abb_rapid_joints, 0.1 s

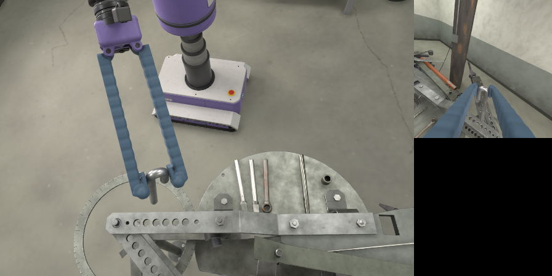R joints 81 28 100 -75 -15 51, 287 -976 1316, 37 -75 -55, -81 -54 20, 45. Torso joints 273. Camera 476 -1116 1894, -18 39 -90, 97 23 -10
MoveAbsJ [81.0,28.2,99.9,-75.1,-14.8,51.2], vmax, fine, tool0;
g_MoveTo 44.6;
Set_torso [272.9];

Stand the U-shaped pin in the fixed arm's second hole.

MoveAbsJ [82.0,29.1,97.4,-70.2,-10.8,54.3], vmax, fine, tool0;
g_MoveTo 34.9;
